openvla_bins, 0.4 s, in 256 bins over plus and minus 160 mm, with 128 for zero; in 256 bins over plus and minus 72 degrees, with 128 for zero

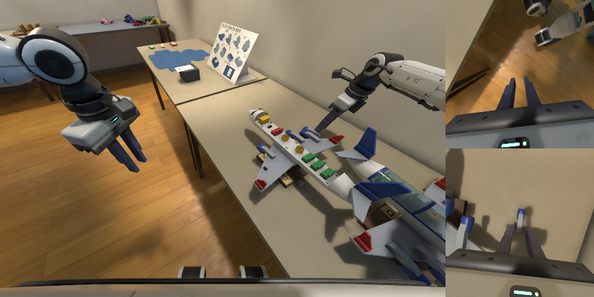R 417 -90 629, -10 54 84, 82 -44 38, 31. L -234 40 407, 0 66 75, -25 73 -64, 23. Base. Head 0 49. Camera 475, 0 -66 -75

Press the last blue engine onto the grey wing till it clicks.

127 140 141 128 128 128 62 128 128 128 128 128 128 46 128 128 128 128 128
